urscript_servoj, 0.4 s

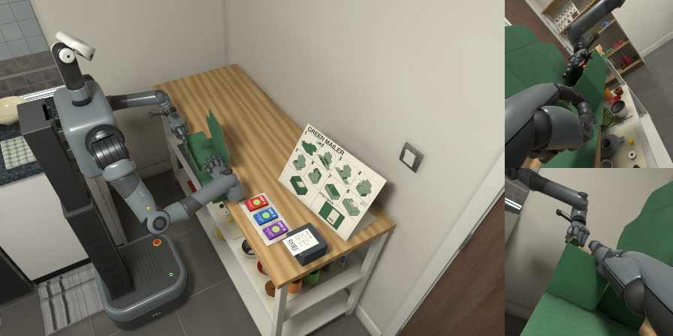R joints 6 28 -12 92 99 -76 -71, 456 -108 863, -10 57 -81, 21 81 54, 26, tips 57 104 74, 33 140 100, 6 153 102, -22 145 97. L joints -7 45 -9 111 95 -66 -69, 428 206 878, 8 -34 -94, -21 92 -34, 0, tips 35 -77 95, 30 -110 120, 6 -40 65, -13 -37 59. Torso joints 745. Base. Camera 48 -1223 2113, 34 62 -71, 87 -49 0
servoj([0.1042, 0.4850, -0.2105, 1.6052, 1.7203, -1.3200, -1.2335]) # right
rq_move(185) # right
set_thumb([0.057, 0.104, 0.074]) # right
set_index([0.033, 0.140, 0.100]) # right
set_middle([0.006, 0.153, 0.102]) # right
set_ring([-0.022, 0.145, 0.097]) # right
servoj([-0.1216, 0.7817, -0.1501, 1.9371, 1.6495, -1.1497, -1.2105]) # left
rq_move(255) # left
set_thumb([0.035, -0.077, 0.095]) # left
set_index([0.030, -0.110, 0.120]) # left
set_middle([0.006, -0.040, 0.065]) # left
set_ring([-0.013, -0.037, 0.059]) # left
set_torso([0.745])
set_base([0.000, 0.000, 0.0000])

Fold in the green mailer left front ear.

servoj([0.1016, 0.4751, -0.2241, 1.5707, 1.7071, -1.3188, -1.2574]) # right
rq_move(174) # right
set_thumb([0.064, 0.100, 0.075]) # right
set_index([0.033, 0.143, 0.096]) # right
set_middle([0.006, 0.152, 0.102]) # right
set_ring([-0.021, 0.142, 0.100]) # right
servoj([0.1012, 0.7807, -0.3078, 1.8839, 1.5233, -1.2113, -1.0892]) # left
set_thumb([0.036, -0.078, 0.095]) # left
set_index([0.030, -0.110, 0.121]) # left
set_ring([-0.013, -0.038, 0.060]) # left
set_torso([0.744])
set_base([0.000, 0.000, 0.0001])
